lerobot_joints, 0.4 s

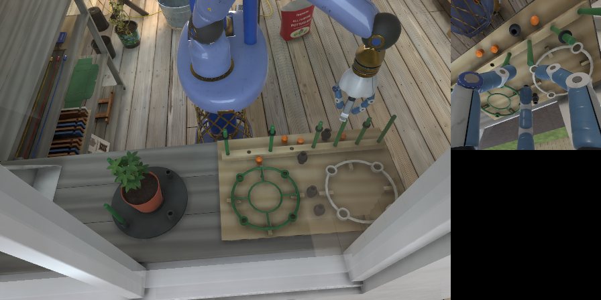R joints -33 30 22 86 -13 67 29, 390 375 212, 0 -2 -100, 88 48 -1, 30, tips 0 -23 146, 19 12 146, -20 12 146. Torso joints 578. Base. Camera 920 60 887, -54 -3 -84, 5 100 -7
{"j1.pos": -33.3, "j2.pos": 30.1, "j3.pos": 22.4, "j4.pos": 86.2, "j5.pos": -12.7, "j6.pos": 66.9, "j7.pos": 29.4, "grip.pos": 21, "thumb_x.pos": 0.0, "thumb_y.pos": -23.0, "thumb_z.pos": 146.4, "index_x.pos": 19.4, "index_y.pos": 11.5, "index_z.pos": 146.4, "middle_x.pos": -19.8, "middle_y.pos": 11.6, "middle_z.pos": 146.3, "t1.pos": 577.9, "forward.pos": 0.0, "left.pos": 0.0, "turn_left.pos": 0.0}

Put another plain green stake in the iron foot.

{"j1.pos": -33.9, "j2.pos": 32.0, "j3.pos": 22.0, "j4.pos": 87.1, "j5.pos": -13.2, "j6.pos": 63.6, "j7.pos": 30.1, "grip.pos": 21, "thumb_x.pos": 0.0, "thumb_y.pos": -23.1, "thumb_z.pos": 146.4, "index_x.pos": 19.5, "index_y.pos": 11.4, "index_z.pos": 146.2, "middle_x.pos": -19.9, "middle_y.pos": 11.6, "middle_z.pos": 146.3, "t1.pos": 577.9, "forward.pos": 0.1, "left.pos": -0.1, "turn_left.pos": 0.0}
